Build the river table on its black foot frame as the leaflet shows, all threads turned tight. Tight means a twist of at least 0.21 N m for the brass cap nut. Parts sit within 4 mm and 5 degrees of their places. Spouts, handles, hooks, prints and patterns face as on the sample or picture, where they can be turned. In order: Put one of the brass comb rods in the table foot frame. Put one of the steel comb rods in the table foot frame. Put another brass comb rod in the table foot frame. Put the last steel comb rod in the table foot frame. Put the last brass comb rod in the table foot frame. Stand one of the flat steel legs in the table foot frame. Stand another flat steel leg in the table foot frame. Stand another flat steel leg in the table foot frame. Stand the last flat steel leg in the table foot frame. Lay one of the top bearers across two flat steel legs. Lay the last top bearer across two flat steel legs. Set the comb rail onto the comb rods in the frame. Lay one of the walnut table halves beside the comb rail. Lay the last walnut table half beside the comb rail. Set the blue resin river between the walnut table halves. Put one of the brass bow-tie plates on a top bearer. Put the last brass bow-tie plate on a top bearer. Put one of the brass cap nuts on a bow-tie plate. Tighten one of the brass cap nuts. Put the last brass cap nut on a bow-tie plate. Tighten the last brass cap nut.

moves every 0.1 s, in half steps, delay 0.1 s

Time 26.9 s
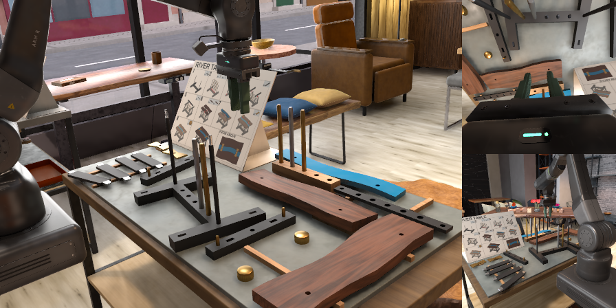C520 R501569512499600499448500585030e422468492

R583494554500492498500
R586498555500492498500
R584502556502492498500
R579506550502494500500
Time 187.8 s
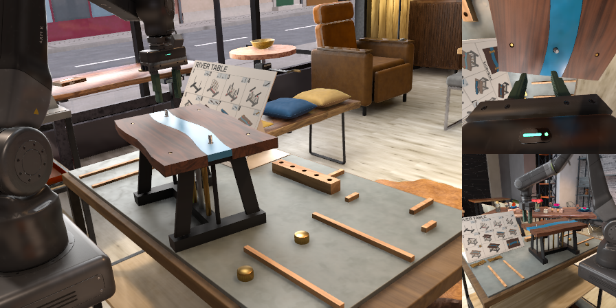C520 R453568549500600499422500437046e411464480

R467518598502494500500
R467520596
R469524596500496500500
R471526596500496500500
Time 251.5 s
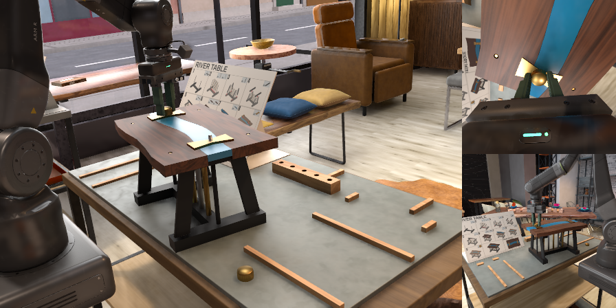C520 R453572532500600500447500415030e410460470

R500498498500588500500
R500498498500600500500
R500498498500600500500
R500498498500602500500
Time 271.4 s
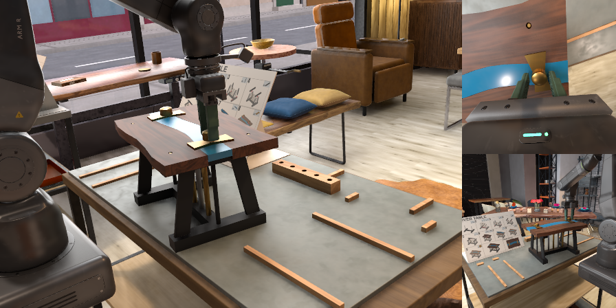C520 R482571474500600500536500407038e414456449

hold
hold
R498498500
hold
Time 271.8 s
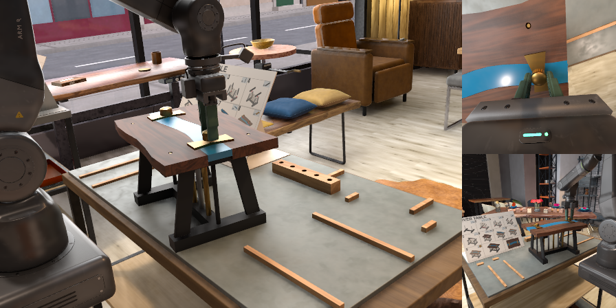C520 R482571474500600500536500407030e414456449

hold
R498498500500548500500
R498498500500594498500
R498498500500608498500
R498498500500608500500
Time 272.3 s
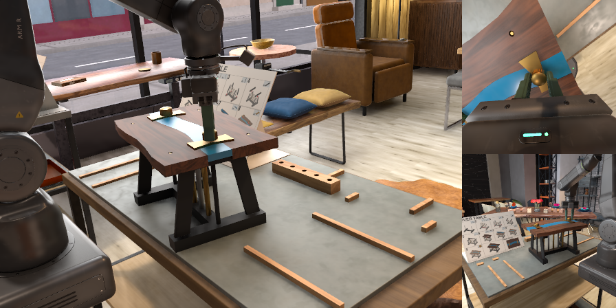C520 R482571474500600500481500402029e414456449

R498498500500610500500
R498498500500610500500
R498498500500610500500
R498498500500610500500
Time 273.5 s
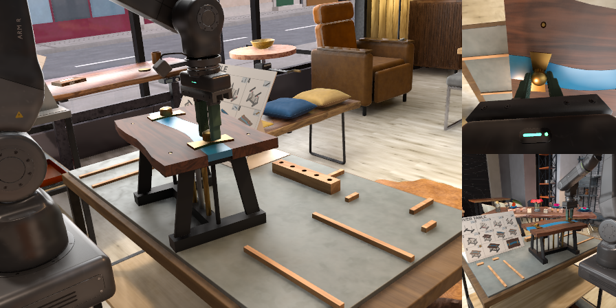C520 R482571474500600500448500585029e414456449

R498500500500608500500
R498500500500610500500
R498500500500610500500
R498500500500610500500
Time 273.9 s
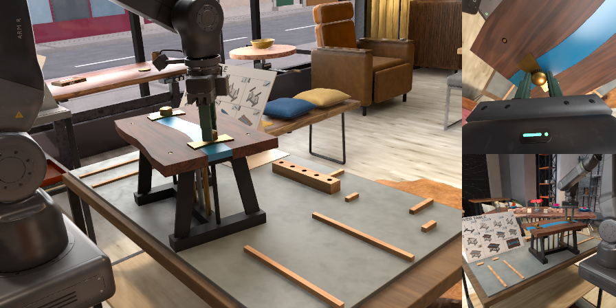C520 R482571474500600500528500596029e414456449

R498500500500610500500
R498500500500610500500
R498500500500610500500
R498500500500608500500
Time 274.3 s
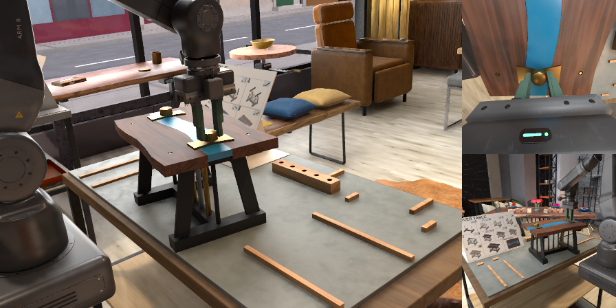C520 R482571474500600500594500534029e414456449

R498500500500608500500
R498500500500610500500
R498500500500610500500
R498500500500602500510
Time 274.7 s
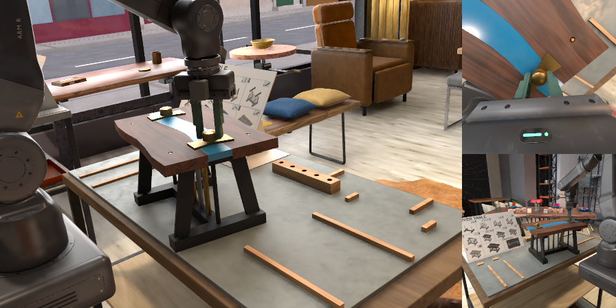C520 R482571474500600500588500453029e414456449

R498500500500564500509
hold
hold
R500498500500492500500
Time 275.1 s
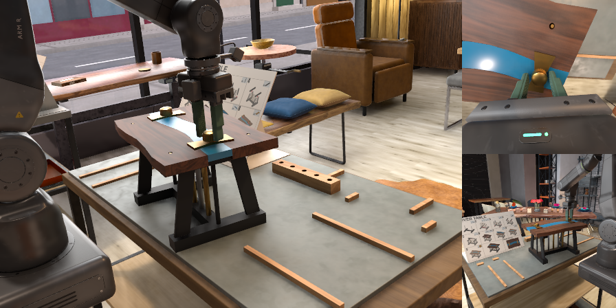C520 R482572474500600500572500430038e414456449

R500498498500454500500
R500500498500412500500
R498500500500394500500
R498498500500392500500
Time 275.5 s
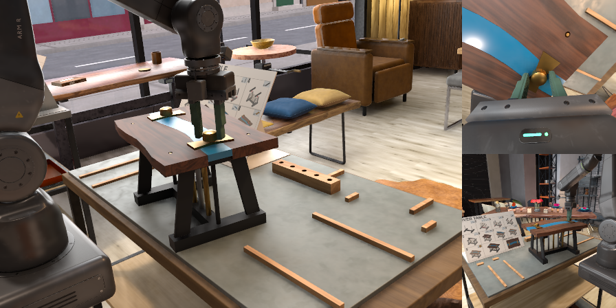C520 R482572474500600500598500478038e414456449

R500498500500390500500
R500500500500390500500
R498500500500390500500
R498500498500390500500
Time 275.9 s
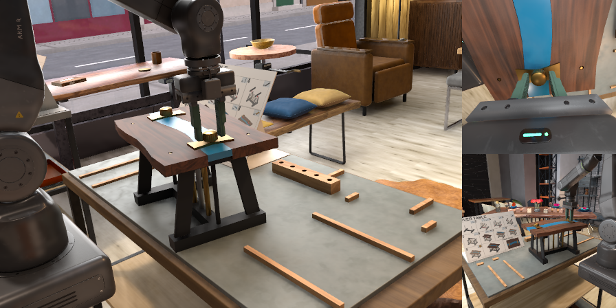C520 R482571474500600500581500558038e414456449

R500498498500392500500
R500498500500392500500
R498500500500390500500
R498500500500390500500
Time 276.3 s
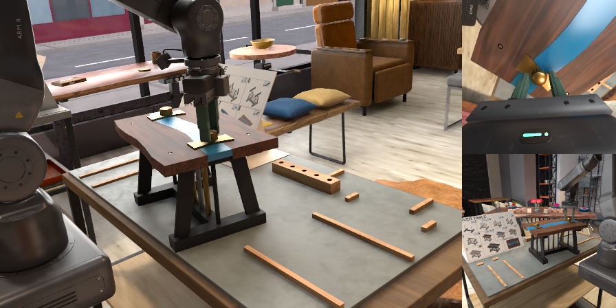C520 R482571474500600500522500598038e414456449

R498500500500392500500
R500498500498392500500
R500498498498390500500
R500500500500390500500
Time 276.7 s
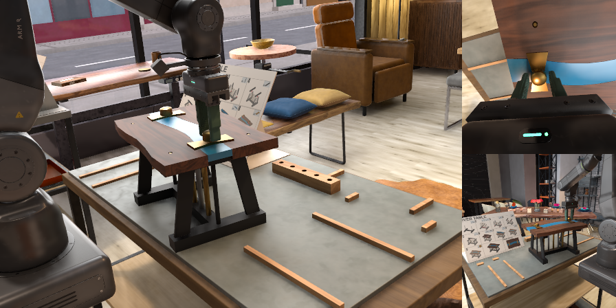C520 R482571474500600500443500582038e414456449

R498500500502390500500
R498500500500390500500
R500498498500392500500
R500498500500392500500
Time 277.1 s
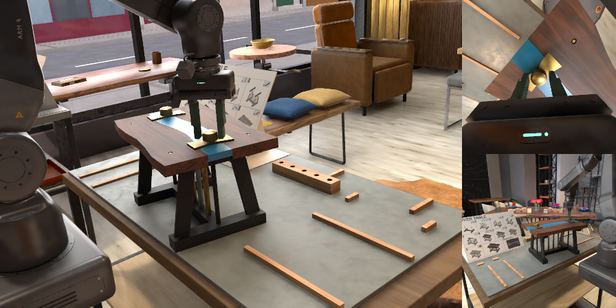C520 R482571474500600500400500502038e414456449

R498500500500390500500
R498500500500390500500
R500500498500390500500
R500498498500392500500
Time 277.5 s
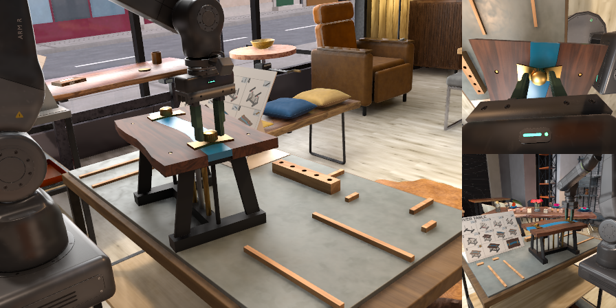C520 R482571474499600500432499427038e414456449

R498498500502392500500
R498500500502390500500
R500500500500390498500
R500500500500398498500
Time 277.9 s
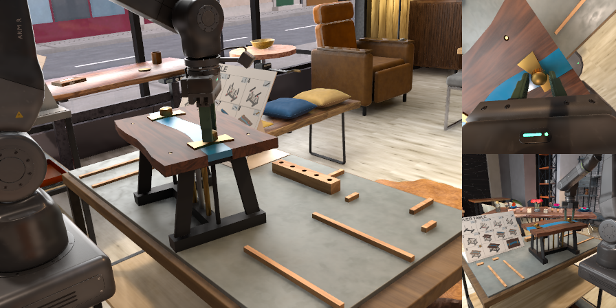C520 R482571474500600500498500400038e414456449

R498498498500438500500
R498498498500478500500
hold
R498500500500500500462
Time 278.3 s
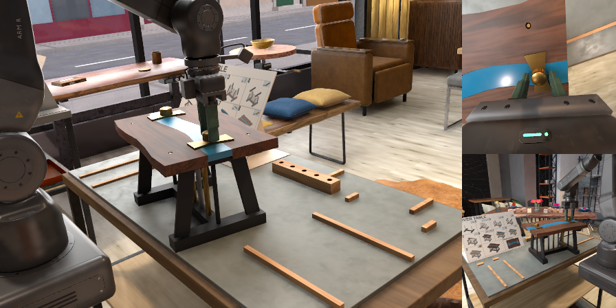C520 R482571474500600500536500407038e414456449

hold
hold
hold
hold
hold
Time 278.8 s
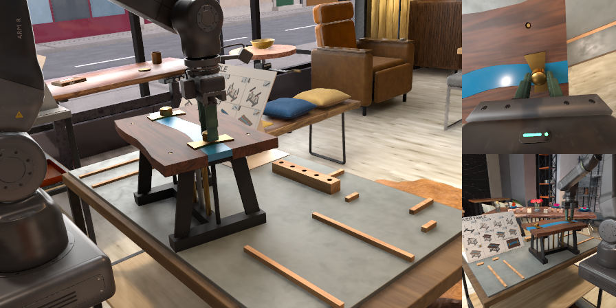C520 R482571474500600500536500407030e414456449

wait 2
R500500500500548500500
R500500500500594500500
R500500500500608500500
R500500500500608500500
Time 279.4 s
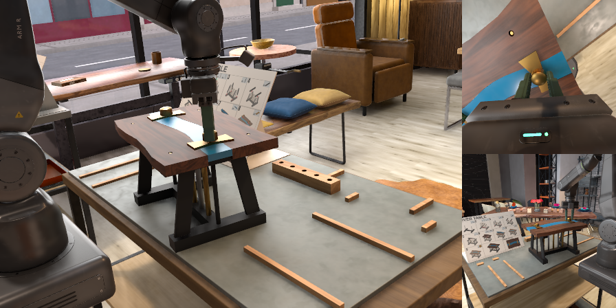C520 R482571474500600500491500400030e414456449

R500500500500608500500
R500500500500610500500
R500500500500610500500
R500500500500610500500
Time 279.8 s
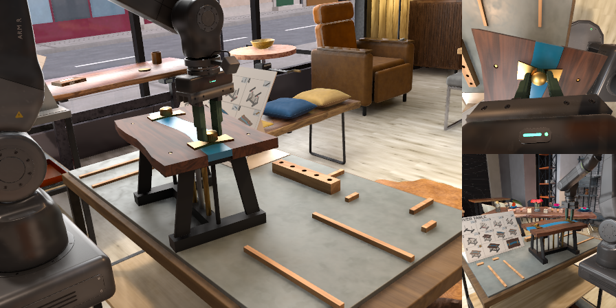C520 R482571474500600500415500448030e414456449

R498500500500610500500
R498500500500608500500
R498500500500608500500
R498500500500610500500
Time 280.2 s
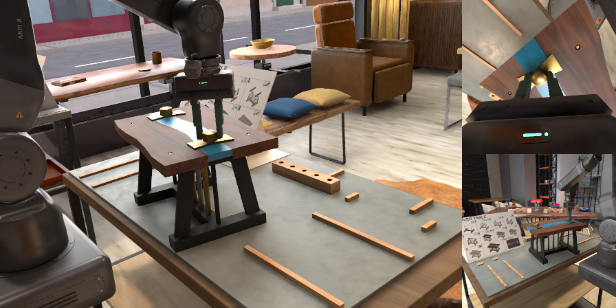C520 R482571474500600500402500518030e414456449

R498500500500610500500
R498500500500610500500
R498500500500610500500
R498500500500608500500
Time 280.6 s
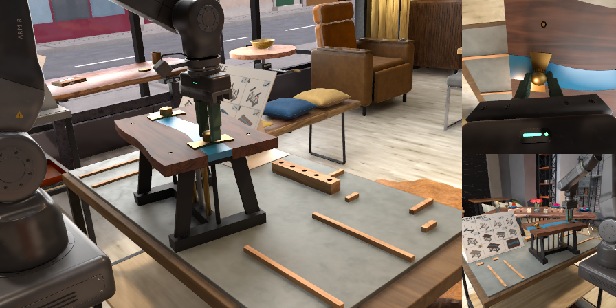C520 R482572474500600500457500590030e414456449

R498500500500608500500
R498500500500610500500
R498500500500610500500
R498500500500610500500
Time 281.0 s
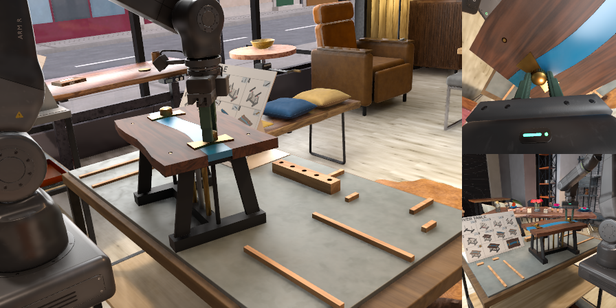C520 R483572474500600500538500593030e414456449

R498500500500610500500
R498500500500608500500
R498500500500608500500
R498500500500610500500
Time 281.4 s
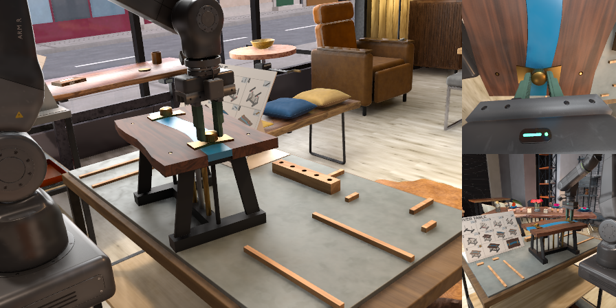C520 R482572474500600500590500544030e414456449

R498500500500610500500
R498500500500610500500
R498500500500610500500
R498500500500602500510
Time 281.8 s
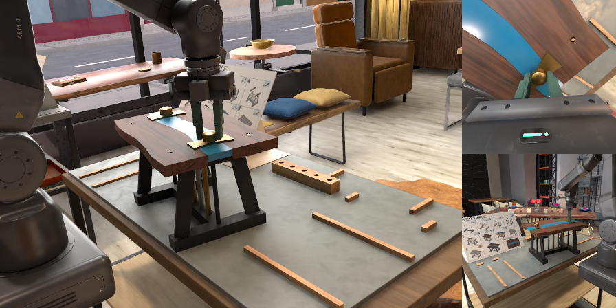C520 R482572474500600500593500463030e414456449

R498500500500562500508
R498500500500522500500
hold
hold
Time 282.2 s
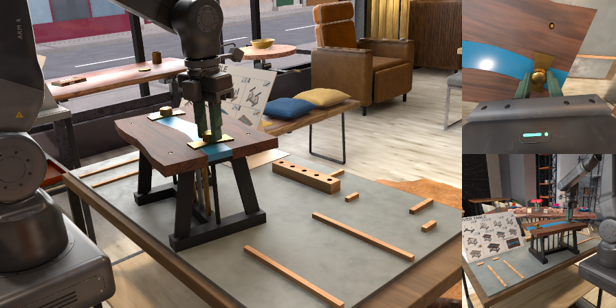C520 R482572474500600500572500430038e414456449

hold
R500500500500492500500
R500500500500452500500
R500498500500412500500
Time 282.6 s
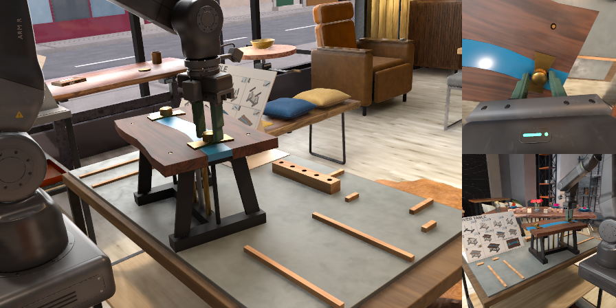C520 R482572474500600500577500436038e414456449

R500498500500394500500
R498498498500392500500
R498500498500392500500
R498500500500390500500
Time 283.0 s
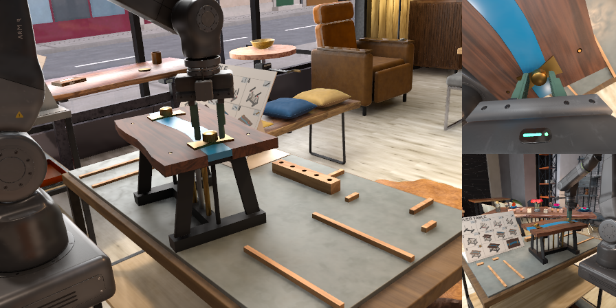C520 R482572474500600500598500520038e414456449

R500500500500390500500
R500500500500390500500
R500498500500390500500
R498498500500392500500
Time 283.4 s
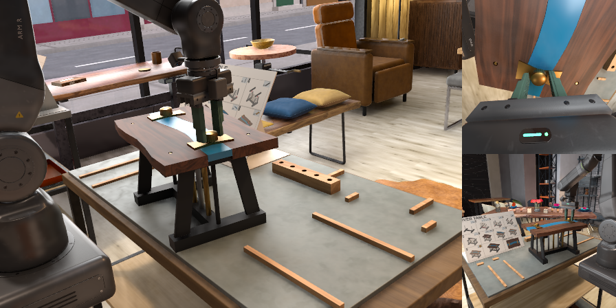C520 R483572474500600500550500586038e414456449

R498500498500392500500
R498500498500390500500
R500500500500390500500
R500498500500390500500
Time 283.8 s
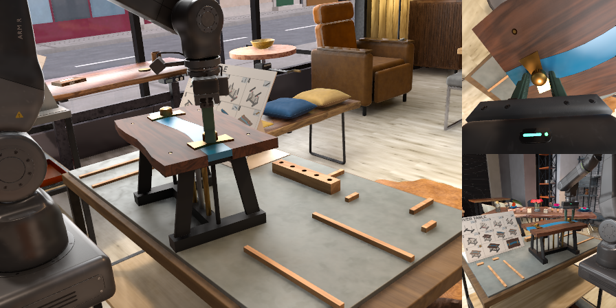C520 R482572474500600500480500598038e414456449

R498498500500392500500
R498500500500392498500
R500500500500390498500
R500500498498390500500
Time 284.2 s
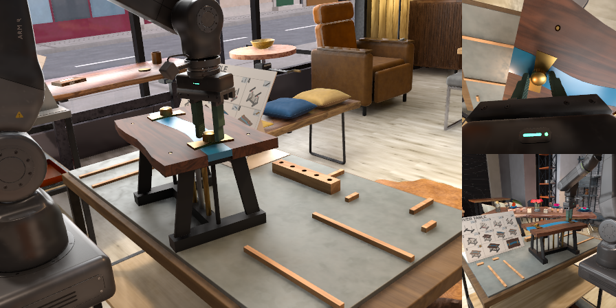C520 R482572474500600500414500551038e414456449

R498500498498390500500
R498498500500390500500
R498498500500392500500
R500500500500392500500
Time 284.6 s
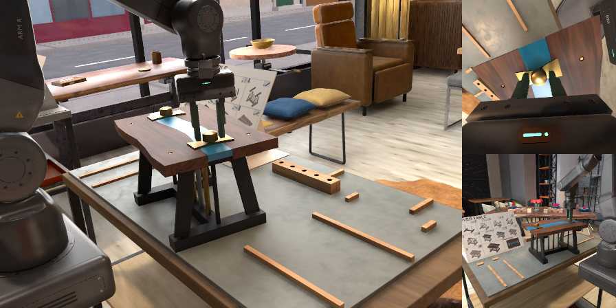C520 R482572474500600500408500461038e414456449

R500500500500390500500
R500498498500390500500
R498498498500392500500
R498500500500392500500
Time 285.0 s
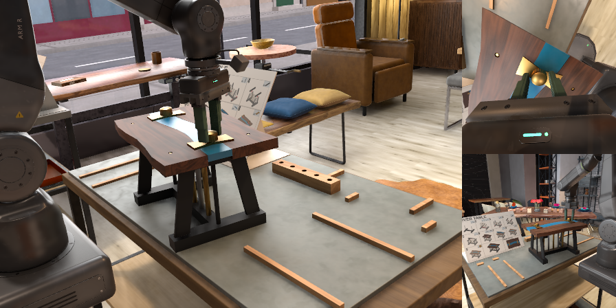C520 R482572474500600500467500406038e414456449

R498500500500390500500
R500500500500398500500
R500500500500438500500
R500498500500478500500
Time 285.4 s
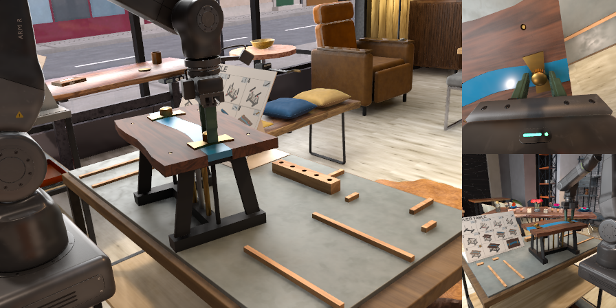C520 R482572474500600500534500406038e414456449

R498498498
R498500498500500500462
hold
hold
hold
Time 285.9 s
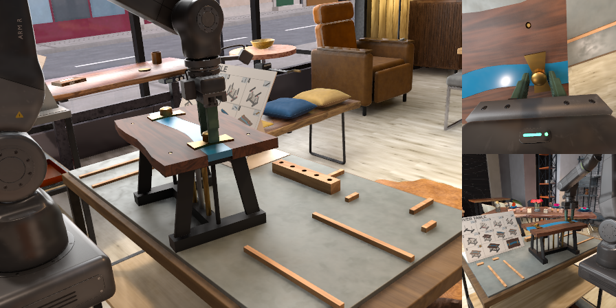C520 R482572474500600499536500407038e414456449

hold
hold
hold
hold
R498498500502546500500
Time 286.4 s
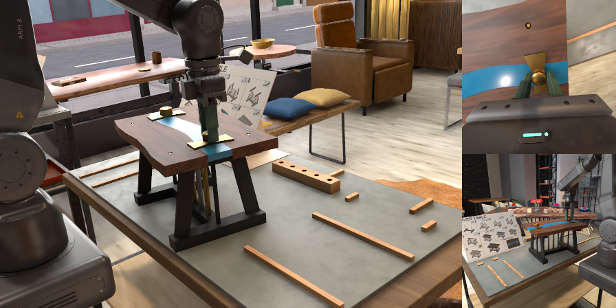C520 R482572474500600499536500407030e414456449

R498498500502594500500
R498498500500608500500
R498498500500608500500
R498498500500610500500
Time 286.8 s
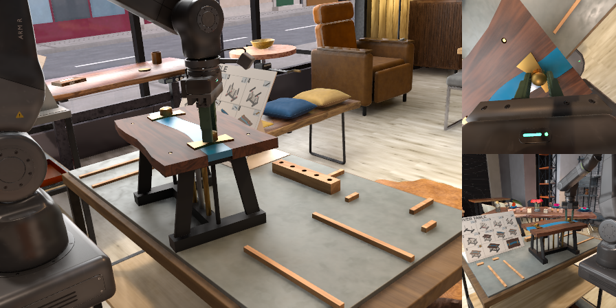C520 R482572474500600500472500404030e414456449

R498498500500610500500
R498498500500610500500
R498498500500610500500
R498498500500608500500
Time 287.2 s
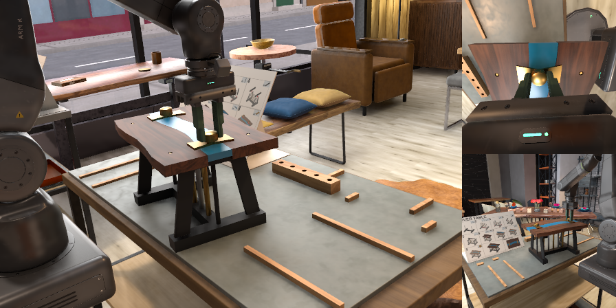C520 R482572474500600500410500457030e414456449

R498498500500608500500
R498498500500610500500
R498498500500610500500
R498498500500610500500
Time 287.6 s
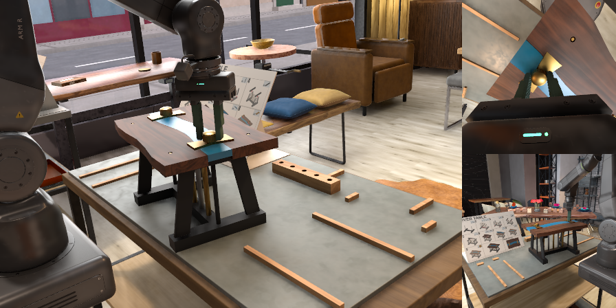C520 R482572474500600500407500538030e414456449

R498498500500610500500
R498500500500610500500
R498500500500608500500
R498500500500608500500
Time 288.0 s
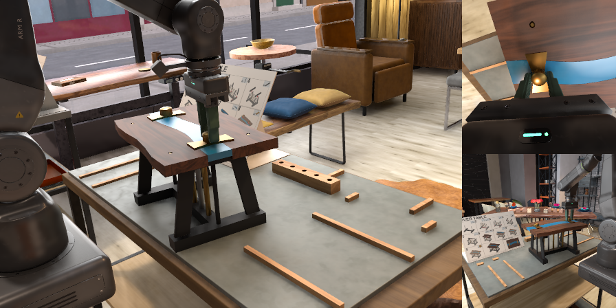C520 R482572474500600500476500597030e414456449

R498500500500610500500
R498500500500610500500
R498500500500610500500
R498500500500610500500
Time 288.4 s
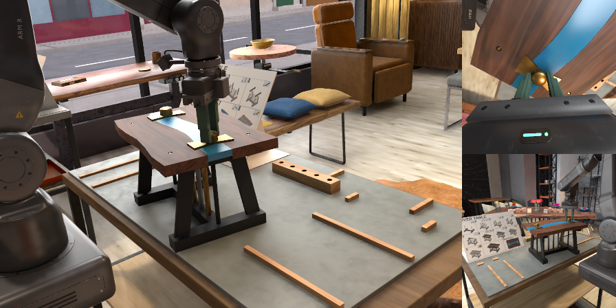C520 R482572474500600500556500583030e414456449

R498500500500608500500
R498500500500608500500
R498500500500610500500
R498500500500610500500
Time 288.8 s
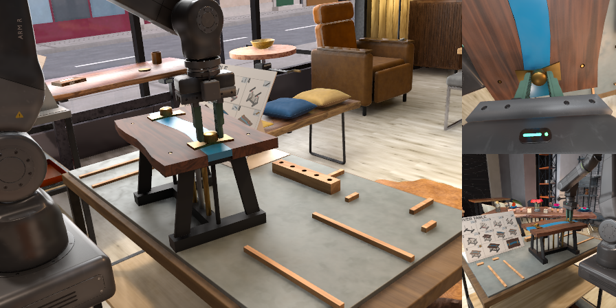C520 R482572474500600500597500525030e414456449

R498500500500610500500
R498500500500610500500
R498500500500602500510
R498500500500562500508
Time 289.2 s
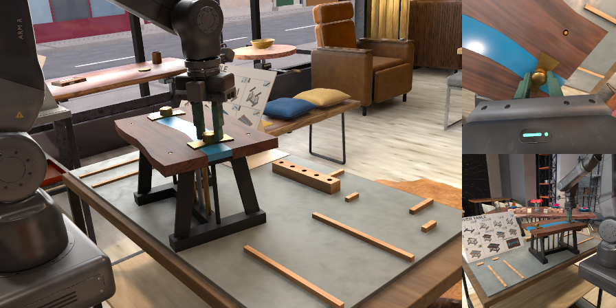C520 R482572474500600500578500438030e414456449

R498500500500522500500
hold
hold
R500498500
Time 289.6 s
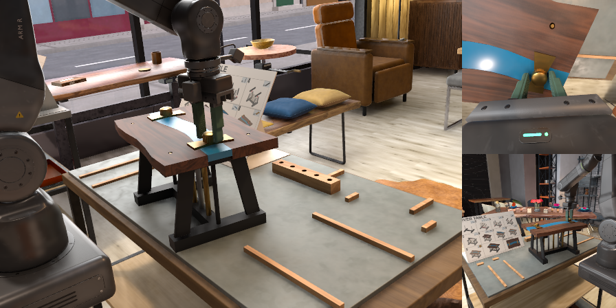C520 R482572474500600500572500431038e414456449

R500498500500492500500
R500498498500456500500
R498500498500418500500
R498500500500402500500
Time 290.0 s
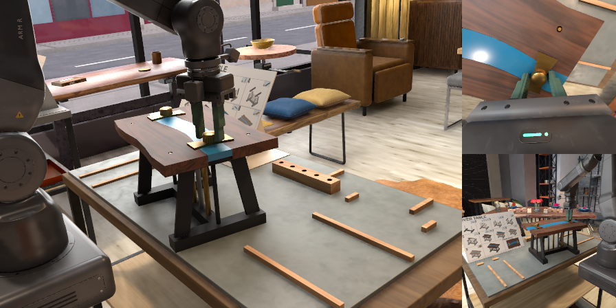C520 R482572474500600500590500457038e414456449

R500500500500400500500
R500498500500400500500
R498498500500398500500
R498500500500398500500
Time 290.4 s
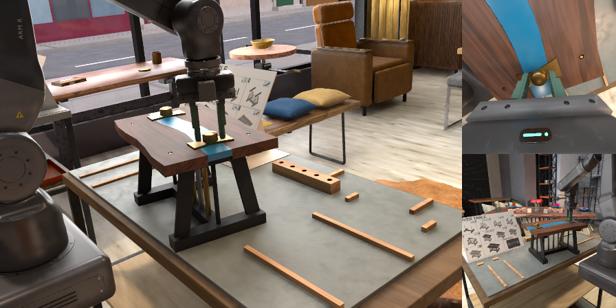C520 R482572474500600500597500523038e414456449

R500500498500400500500
R500500498500400500500
R498498500500398500500
R498498500500398500500
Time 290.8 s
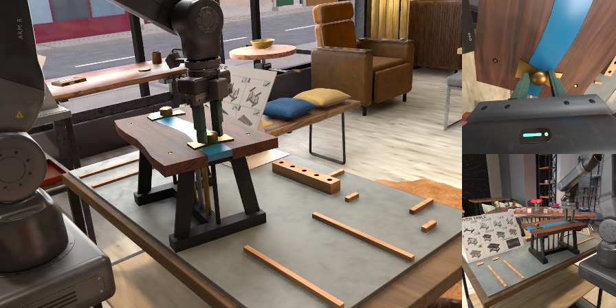C520 R482572474500600500545500589038e414456449

R500500500500398500500
R500500500500400500500
R498500500500400500500
R498498498500398500500
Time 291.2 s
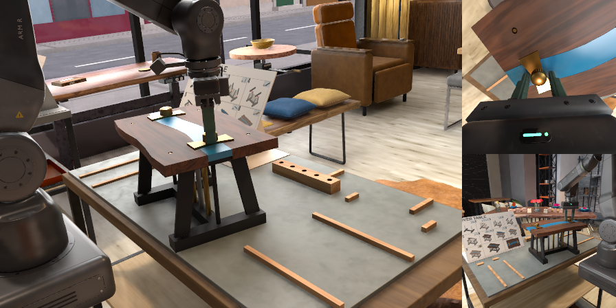C520 R482572474500600500470500595038e414456449

R498498498500398500500
R500500500500398500500
R500500500500398500500
R500500500500400498500
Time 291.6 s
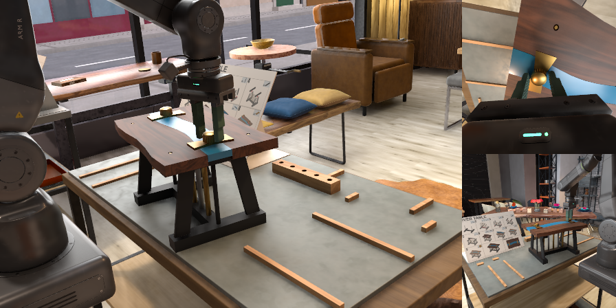C520 R482572474499600500412499547038e414456449

R498498500500400498500
R498498498498398500500
R498500498500406500500
R500500500500442500500
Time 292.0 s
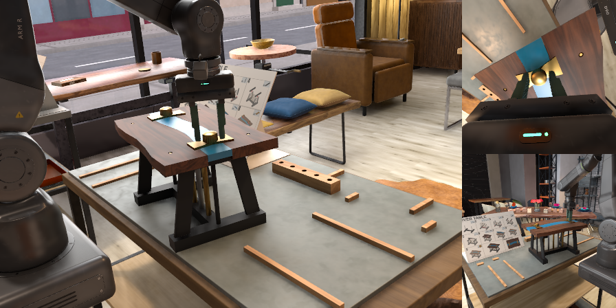C520 R482572474500600500403500474038e414456449

R500498500500480500500
hold
R498500500500500500462
hold
hold
